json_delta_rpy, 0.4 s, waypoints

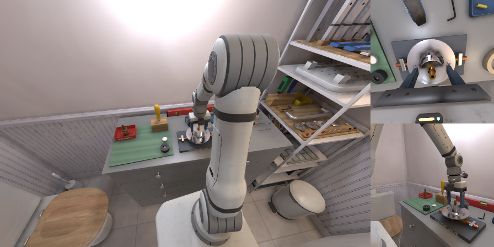R 472 -93 108, 0 -4 -100, -12 -99 4, 72. Base. Camera 2 127 664, 68 -20 -70, -28 -96 0

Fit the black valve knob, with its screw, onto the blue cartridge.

{"arm": {"position": {"x": -1.3, "y": 6.6, "z": 42.5}, "rotation": {"roll": 0.7, "pitch": 0.2, "yaw": 0.0}}, "base": {"forward": 0.5, "left": 0.0, "turn_left": 0.0}}
